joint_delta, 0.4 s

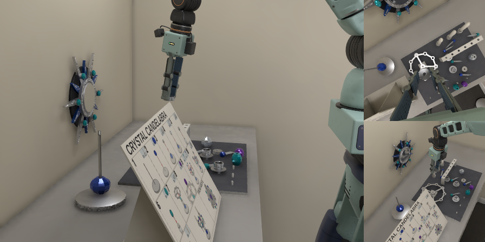R joints -10 33 -33 97 24 47 -18, 570 -141 1064, 17 -5 -98, -25 -97 0, 33. Torso joints 445. Base. Camera 337 1082 1268, 15 -96 -23, -99 -16 2

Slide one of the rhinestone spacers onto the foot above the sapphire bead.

R445538542428484518525495 B500500500
